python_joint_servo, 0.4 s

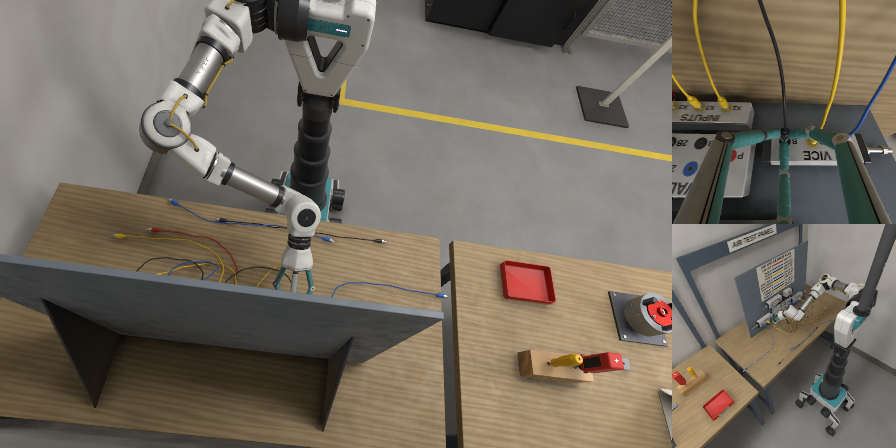R joints 80 22 -118 102 22 -67 48, 678 14 924, 71 3 -70, 32 88 35, 13, tips 0 -11 200, 8 8 198, -13 8 199. Torso joints 456. Base. Camera 911 23 1964, -45 7 -89, -10 99 13
arm.servo_j([1.396, 0.381, -2.064, 1.782, 0.379, -1.175, 0.837])
arm.gripper.move(0.013)
arm.move_thumb(0.000, -0.011, 0.200)
arm.move_index(0.008, 0.008, 0.198)
arm.move_middle(-0.013, 0.008, 0.199)
torso.move(0.456)
base.move(0.000, 0.000, 0.000)

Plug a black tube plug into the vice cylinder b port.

arm.servo_j([1.406, 0.367, -2.061, 1.738, 0.409, -1.134, 0.813])
arm.gripper.move(0.000)
arm.move_thumb(0.000, -0.002, 0.197)
arm.move_index(0.001, -0.004, 0.194)
arm.move_middle(-0.014, 0.008, 0.199)
